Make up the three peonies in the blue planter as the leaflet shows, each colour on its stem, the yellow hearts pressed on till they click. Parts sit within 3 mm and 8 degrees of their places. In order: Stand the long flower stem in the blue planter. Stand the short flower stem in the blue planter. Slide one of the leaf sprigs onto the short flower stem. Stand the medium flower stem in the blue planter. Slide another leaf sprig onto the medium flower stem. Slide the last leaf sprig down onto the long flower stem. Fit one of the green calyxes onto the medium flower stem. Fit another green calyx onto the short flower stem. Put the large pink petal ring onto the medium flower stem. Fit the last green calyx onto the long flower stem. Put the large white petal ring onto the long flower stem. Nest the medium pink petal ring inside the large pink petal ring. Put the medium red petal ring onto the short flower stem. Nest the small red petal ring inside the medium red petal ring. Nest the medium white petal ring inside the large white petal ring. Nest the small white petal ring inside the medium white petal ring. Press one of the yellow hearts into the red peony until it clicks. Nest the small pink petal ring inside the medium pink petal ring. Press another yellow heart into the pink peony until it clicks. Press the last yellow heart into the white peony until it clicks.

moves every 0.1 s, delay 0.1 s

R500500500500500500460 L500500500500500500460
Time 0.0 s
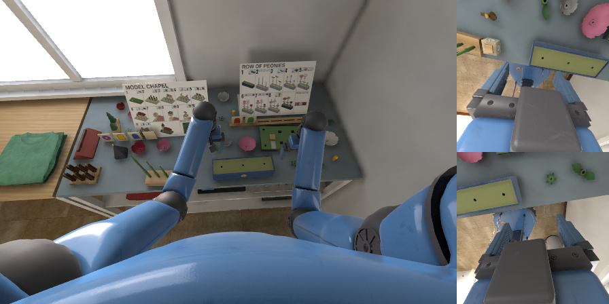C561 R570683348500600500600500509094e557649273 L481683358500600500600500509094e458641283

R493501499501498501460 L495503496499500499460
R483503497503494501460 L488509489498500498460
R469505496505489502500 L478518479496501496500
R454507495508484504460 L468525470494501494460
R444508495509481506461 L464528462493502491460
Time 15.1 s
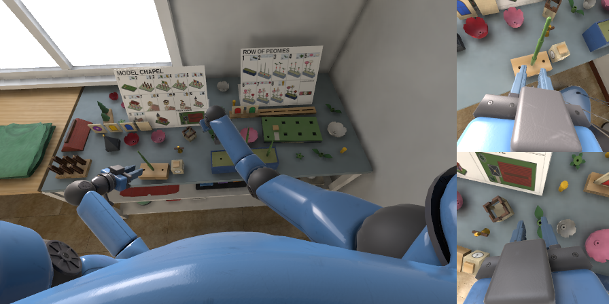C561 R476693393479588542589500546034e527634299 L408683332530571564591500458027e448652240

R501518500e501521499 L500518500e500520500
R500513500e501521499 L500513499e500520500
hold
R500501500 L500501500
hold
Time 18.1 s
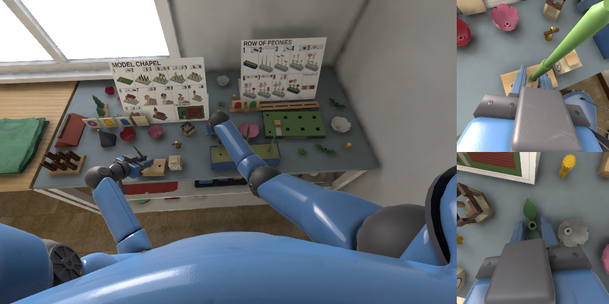C561 R480702394480588542590500544034e528634300 L415687346531570564590500456027e444652244

hold
hold
hold
hold
R500487499 L500489499
R500474498 L500479499
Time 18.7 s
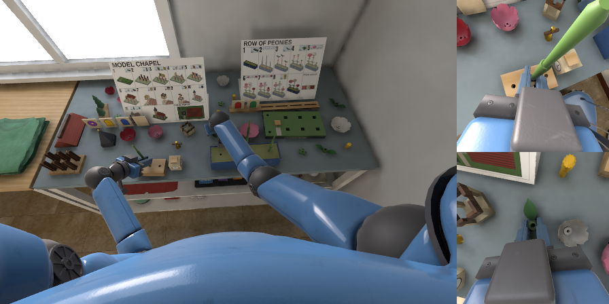C561 R480702394480588542590500544018e528634300 L415687346531570564590500456012e444652244

R497466490500497500500 L499476499
R494464479500492500500 L497476497499500501500
R488466463500485500500 L488475488498497501500
R483471449501478500500 L479473480498494502500
R481477442502474500500 L477474475500491501500
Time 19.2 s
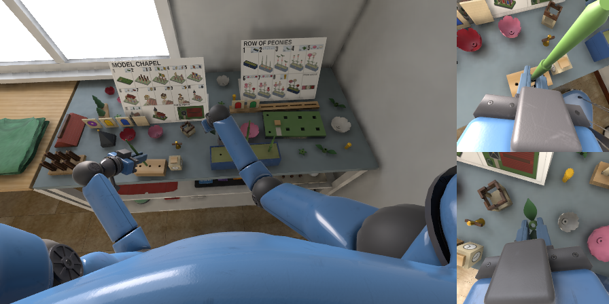C561 R478685385475588540584500554018e531639291 L412675343529572563591501458012e443652245

R480480439503472500500 L480476475501489499500
R480482438503472501500 L485482481501490498500
R480483438503472503500 L490488489501493499500
R480484438503472504500 L495495496
R480485439503474505500
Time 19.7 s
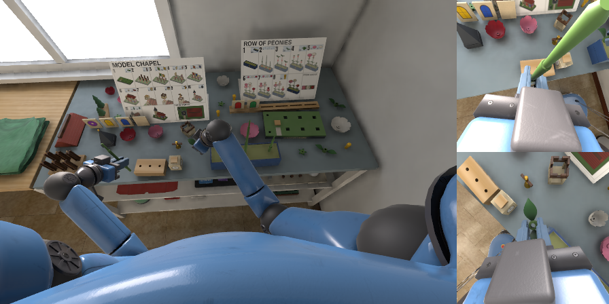C561 R467673352456586528547496588018e537648274 L403663333518571568596500474012e446652242

R482488445503477505500 L500499500
R486491454502481505500
R490495467501487504500
R493499479500492503500
R496501490
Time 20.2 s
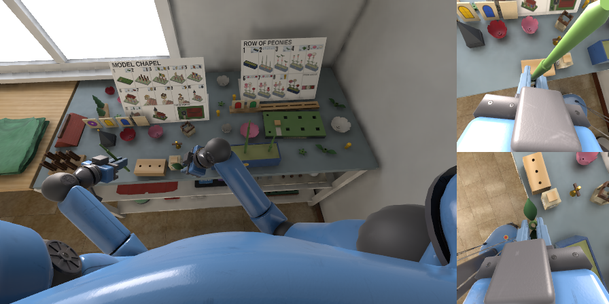C561 R459667325442580512511493599018e543651263 L402663332518571568597500474012e446652242

hold
hold
L500500500
hold
B501495500
B502486499
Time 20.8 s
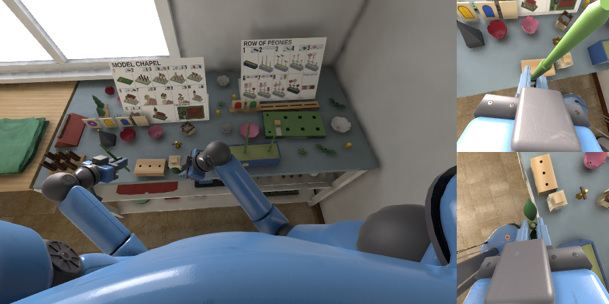C561 R458667323440580510508493599018e543651262 L402663332518571568597500474012e446652242

B503475499
B505466499
B506457498
B507450498
B508444498
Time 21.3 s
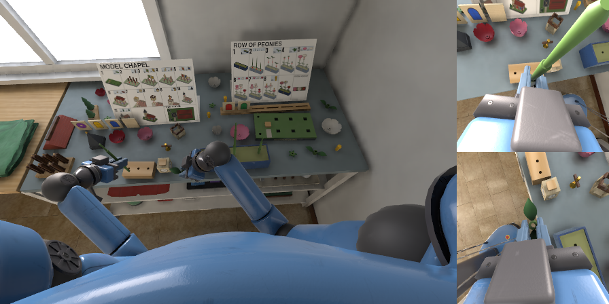C561 R458668323441580510508493599018e544651262 L403663332518571568597500474012e446652242

B509440498
B509436498
B509434498
B509434497
B509436497
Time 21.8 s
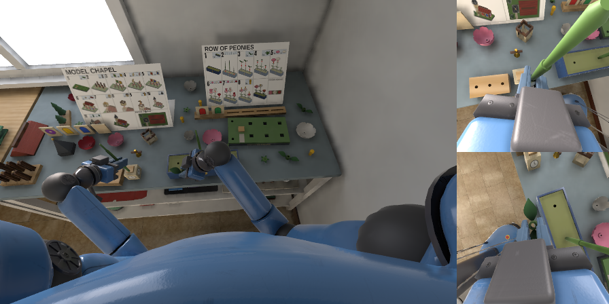C561 R458668322440580510508493599018e544651262 L402663332518571568597500474012e446652242

B508439498
B508444498
B507450498
L498500499500500499500 B506457498
B505465499
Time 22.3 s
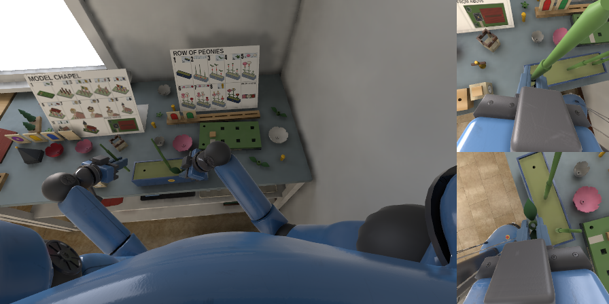C561 R458667322440579510508493599018e543651262 L402663332518571568597501474012e445652242

B504475499
B502485499
hold
hold
hold
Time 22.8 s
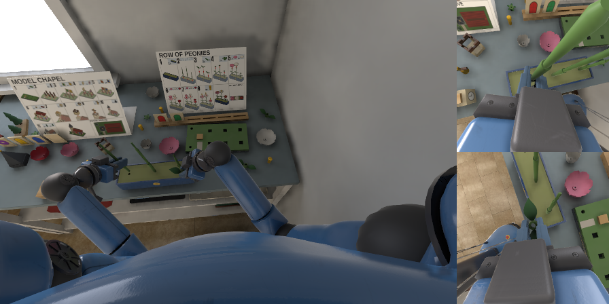C561 R458667322440579510508494599018e542651262 L402663332518571568597500474012e444652242

hold
hold
L502500500
L502507501
L501514501
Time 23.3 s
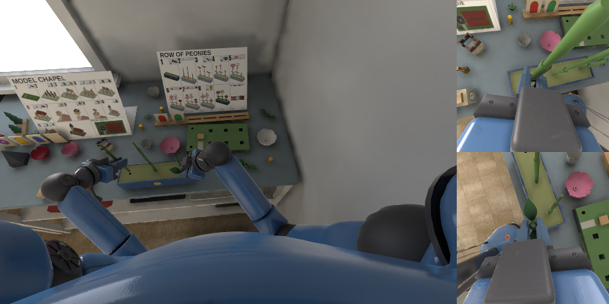C561 R458667322440580510508493599018e543651262 L402663332518571568597500474012e445652242

L501515500
L500511500
L501506500
hold
hold
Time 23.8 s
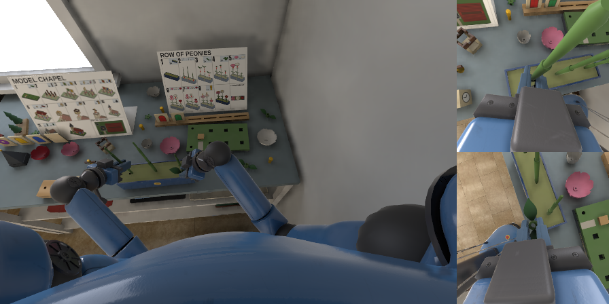C561 R458667323440580510508493599018e544651262 L403669333519571568597500474012e448652240

hold
hold
hold
hold
L499499500
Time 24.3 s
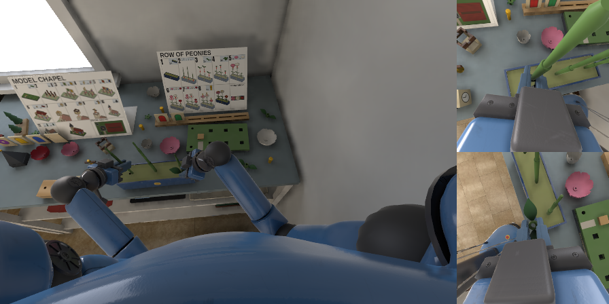C561 R458667323440580510508493599018e543651262 L403669333518571568597500474012e448652240

hold
hold
hold
R500491500 L493502501
R499481502500499499500 L487504503
R495472507499497497500 L489507503
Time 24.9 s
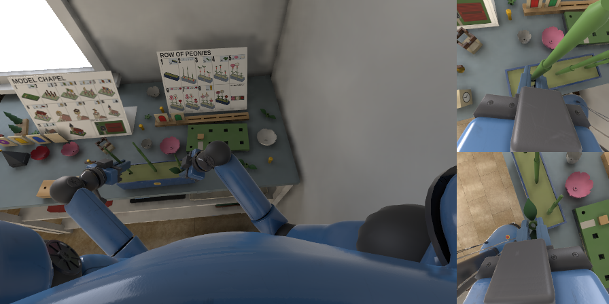C561 R458666323440580510508493599018e543651262 L401670333518571568597500474012e446652241

R492467513498495496500 L494509501
R489467519497493494500 L498509500
R487471523497492492500 L500507500
R489477521497492492500 L500504500
R493484516498493494500
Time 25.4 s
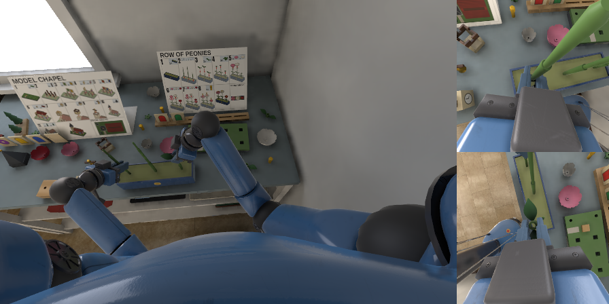C561 R453650330447585501498497600018e528644280 L398674334519571568597500474012e445652242

R496493510499496497500
R498499505499498499500
R499501502
hold
R500500500 L500500500
